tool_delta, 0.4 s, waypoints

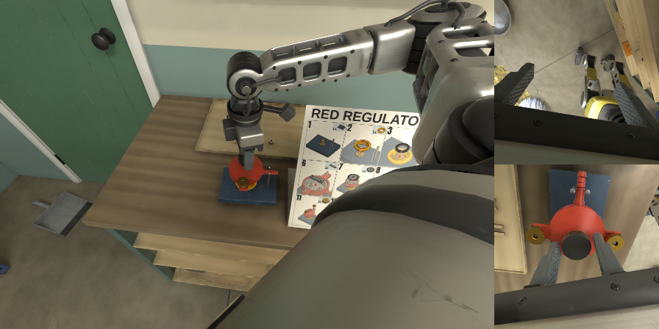R -3 405 354, 0 100 0, 24 0 -97, 45. L -375 94 -65, 0 100 0, 76 0 65, 110. Base. Head -41 51. Camera 1342, 0 77 63, 100 0 0

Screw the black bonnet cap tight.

R500500500500500409500 L500500500 B500500500
